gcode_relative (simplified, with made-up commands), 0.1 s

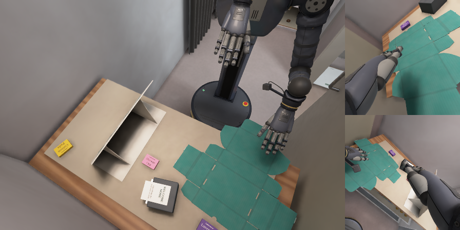R 377 14 1260, -2 1 -100, 100 7 -2, 27, tips 55 104 74, 26 139 102, 4 153 102, -18 145 98, -40 120 89. L 500 258 981, 0 0 -100, -100 0 0, 28, tips 56 -104 74, 26 -140 101, 5 -153 102, -18 -144 97, -40 -120 89. Base. Camera 946 64 1782, -40 -24 -89, -41 91 -7

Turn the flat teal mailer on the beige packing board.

T1 G91 G1 X3.8 Y6.1 Z-3.9 A0.5 B0.6 C2.3 S28.1
T1 M100 (index) 0.9 2.0 -2.9
T2 G91 G1 X0.0 Y0.0 Z0.0 A0.0 B0.0 C0.0 S28.2
